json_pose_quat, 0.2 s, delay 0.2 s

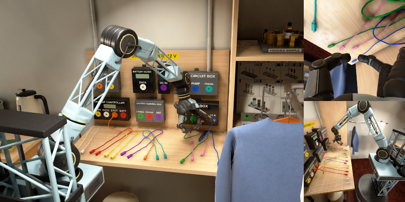R 635 -396 125, -12 -26 -96, 80 -60 6, 18, tips 0 -22 158, 30 125 157, 0 19 160, -30 124 157. Base. Camera -755 -720 836, 87 34 -35, 35 -94 -5
{"arm": {"position": [0.635, -0.396, 0.125], "rotation": [0.090, 0.887, 0.439, -0.111], "gripper": 0.018, "thumb": [0.000, -0.022, 0.158], "index": [0.030, 0.125, 0.157], "middle": [0.000, 0.019, 0.160], "ring": [-0.030, 0.124, 0.157]}, "base": [0.000, 0.000, 0.000]}

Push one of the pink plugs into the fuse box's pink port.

{"arm": {"position": [0.601, -0.407, 0.090], "rotation": [0.078, 0.972, 0.172, -0.141], "index": [0.030, 0.126, 0.156], "middle": [0.000, 0.020, 0.160]}, "base": [0.000, 0.000, 0.001]}
